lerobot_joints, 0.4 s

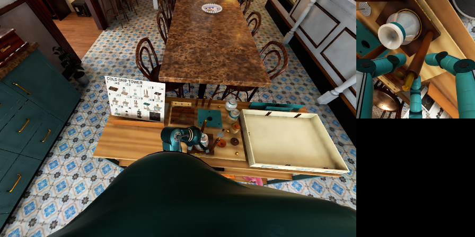R joints 7 -7 134 -50 -99 -116, 349 -142 204, 20 -20 -96, -1 98 -21, 34, tips 0 -26 152, 22 13 152, -22 13 152. Torso joints 769. Base. Head -11 59. Camera 97 -13 869, 51 -10 -85, -19 -98 0
{"j1.pos": 6.9, "j2.pos": -7.0, "j3.pos": 134.2, "j4.pos": -50.1, "j5.pos": -99.2, "j6.pos": -115.6, "grip.pos": 23, "thumb_x.pos": 0.0, "thumb_y.pos": -25.5, "thumb_z.pos": 151.9, "index_x.pos": 22.1, "index_y.pos": 12.8, "index_z.pos": 151.6, "middle_x.pos": -21.8, "middle_y.pos": 12.6, "middle_z.pos": 151.8, "t1.pos": 769.3, "forward.pos": 0.0, "left.pos": 0.0, "turn_left.pos": 0.0, "pan.pos": -10.9, "tilt.pos": 58.6}

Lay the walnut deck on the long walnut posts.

{"j1.pos": 6.9, "j2.pos": -4.3, "j3.pos": 137.9, "j4.pos": -51.1, "j5.pos": -103.3, "j6.pos": -120.7, "grip.pos": 24, "thumb_x.pos": 0.0, "thumb_y.pos": -26.1, "thumb_z.pos": 151.9, "index_x.pos": 23.3, "index_y.pos": 12.8, "index_z.pos": 151.7, "middle_x.pos": -22.4, "middle_y.pos": 13.4, "middle_z.pos": 152.6, "t1.pos": 769.4, "forward.pos": 0.1, "left.pos": 0.0, "turn_left.pos": 0.0, "pan.pos": -10.9, "tilt.pos": 58.6}
